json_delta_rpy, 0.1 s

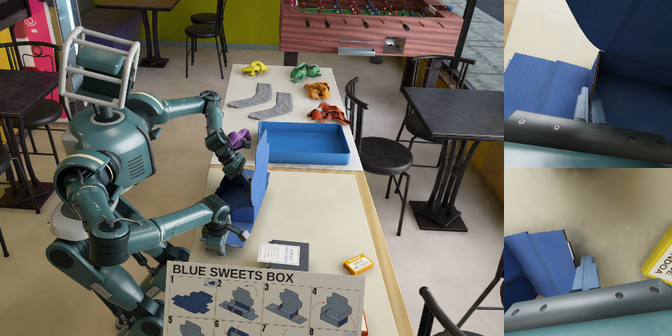R 420 -193 29, 2 25 -97, -6 -96 -26, 0. L 458 159 32, 64 -12 -76, -7 -99 9, 2. Base. Camera 626 -1171 964, -10 84 -54, 99 14 3

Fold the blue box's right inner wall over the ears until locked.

{"right": {"position": {"x": 0.4, "y": 4.8, "z": 5.5}, "rotation": {"roll": 0.6, "pitch": 0.0, "yaw": 0.0}}, "left": {"position": {"x": -0.1, "y": -1.5, "z": -1.0}, "rotation": {"roll": 0.7, "pitch": -0.1, "yaw": 0.0}, "grip": 0.00}}
